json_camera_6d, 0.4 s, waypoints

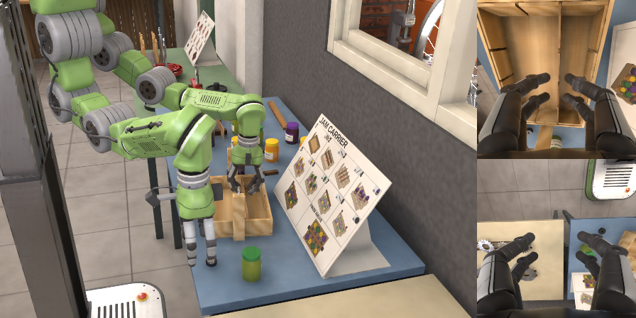R -81 171 936, 1 87 48, -23 -47 85, 66, tips 18 -41 147, 18 41 147, -18 41 147, -18 -41 147. L 18 87 1413, -6 88 47, 100 3 8, 21, tips 18 19 146, 18 -18 146, -18 -19 146, -18 19 146. Base. Camera 841, -1 -88 -48
{"right": {"position": [-0.081, 0.171, 0.936], "rotation": [-0.973, 0.119, -0.199, -0.232, -0.470, 0.852], "gripper": 0.066, "thumb": [0.018, -0.041, 0.147], "index": [0.018, 0.041, 0.147], "middle": [-0.018, 0.041, 0.147], "ring": [-0.018, -0.041, 0.147]}, "left": {"position": [0.018, 0.087, 1.413], "rotation": [-0.055, -0.471, 0.880, 0.997, 0.026, 0.077], "gripper": 0.021, "thumb": [0.018, 0.019, 0.146], "index": [0.018, -0.018, 0.146], "middle": [-0.018, -0.019, 0.146], "ring": [-0.018, 0.019, 0.146]}, "base": [0.000, 0.000, 0.000]}

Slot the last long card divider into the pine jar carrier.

{"right": {"position": [-0.082, 0.171, 0.936], "rotation": [-0.973, 0.119, -0.199, -0.232, -0.469, 0.852], "gripper": 0.066, "thumb": [0.018, -0.041, 0.147], "index": [0.018, 0.041, 0.147], "middle": [-0.018, 0.041, 0.147], "ring": [-0.018, -0.041, 0.147]}, "left": {"position": [-0.031, 0.024, 1.420], "rotation": [-0.071, -0.473, 0.878, 0.994, 0.038, 0.100], "gripper": 0.027, "thumb": [0.018, 0.021, 0.146], "index": [0.018, -0.021, 0.146], "middle": [-0.018, -0.022, 0.146], "ring": [-0.018, 0.021, 0.147]}, "base": [0.000, 0.000, 0.000]}
